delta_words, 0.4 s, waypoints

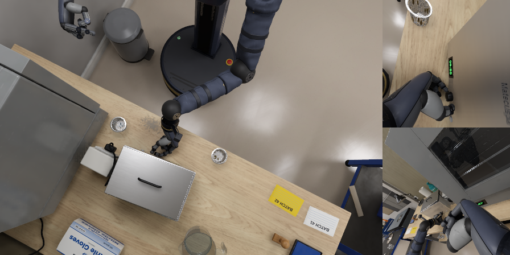R -308 789 406, 84 27 -48, -54 23 -81, 0, tips 21 44 81, 18 48 125, 6 44 74, -10 40 66, -22 39 60. L -131 1077 40, -71 44 -55, -64 -73 24, 20, tips 15 -23 124, 15 -71 126, 6 -44 74, -10 -40 66, -21 -39 59. Camera 1112, 0 99 13, 100 0 0

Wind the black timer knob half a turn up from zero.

R right 0t500500500i499500500m500500501r500500501l500500500 L right 2 down 1 near 1 tipaway 4 tipleft 12 close 8t500495500i500505500m500501499r500500500l500500500
